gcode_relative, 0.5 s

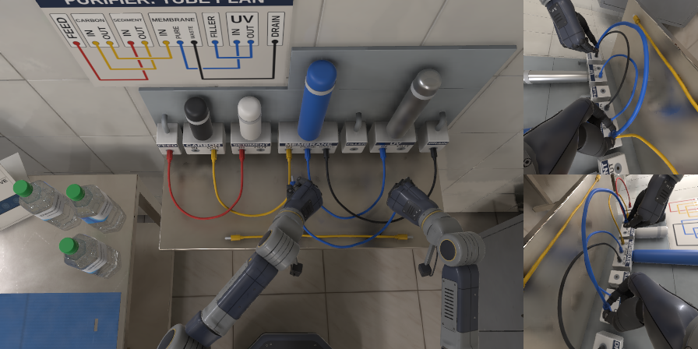R 580 -241 126, 65 -28 -70, 39 92 0, 0, tips 14 36 124, 16 59 126, 7 45 62, -10 43 56, -22 42 51. L 582 26 127, 65 29 -70, -40 92 0, 0, tips 6 -38 124, 17 -57 126, 6 -45 63, -10 -43 56, -22 -42 51. Base. Camera 253 106 1212, 32 0 -95, 0 -100 0

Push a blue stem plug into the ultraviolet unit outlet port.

T1 G91 G1 X44.9 Y-13.3 Z-9.3 A-0.1 B0.6 C17.4 S0.0
T1 M100 (thumb) -2.9 -13.3 7.2
T1 M100 (index) -3.5 12.9 7.6
T2 G91 G1 X43.2 Y-110.1 Z-9.5 A0.3 B0.5 C-17.3 S0.0
T2 M100 (thumb) 1.0 -0.5 -0.2
